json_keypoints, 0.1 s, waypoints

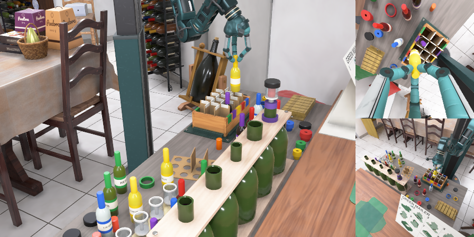R 330 -299 283, 0 0 -100, -90 44 0, 11, tips 0 -12 151, 13 7 152, -13 7 151. Base. Camera 181 -1754 751, -5 89 -44, 100 4 -4
{"arm": {"points": [329.9, -299.0, 402.9, 344.2, -305.3, 282.9, 316.1, -291.7, 282.9], "thumb": [0.0, -12.3, 151.5], "index": [12.7, 7.3, 151.6], "middle": [-12.8, 7.4, 151.3]}, "base": [0.0, 0.0, 0.000]}

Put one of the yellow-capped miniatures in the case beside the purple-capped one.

{"arm": {"points": [319.5, -302.9, 384.7, 332.6, -309.2, 264.7, 305.9, -295.6, 264.8], "thumb": [0.0, 8.9, 137.9], "index": [-14.2, -8.0, 131.4], "middle": [14.1, -8.2, 131.4]}, "base": [-0.5, 0.0, -0.001]}
